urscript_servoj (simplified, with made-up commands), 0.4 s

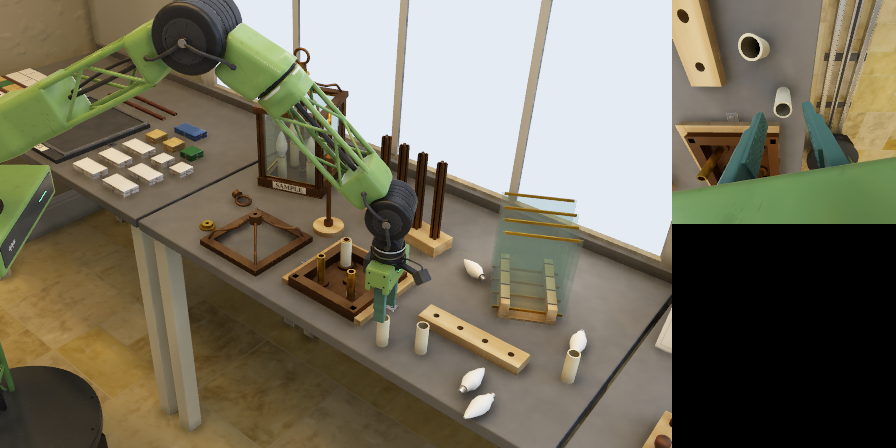R joints 14 55 81 0 43 12, 974 -231 87, 0 0 -100, -45 -89 0, 46. Torso joints 678. Base. Camera 838 -1356 1029, 3 84 -54, 100 -2 2
servoj([0.2474, 0.9666, 1.4209, 0.0029, 0.7527, 0.2168])
rq_move(143)
set_torso([0.678])
set_base([0.000, 0.000, 0.0000])

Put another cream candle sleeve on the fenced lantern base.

servoj([0.2448, 0.9983, 1.4284, 0.0032, 0.7141, 0.2191])
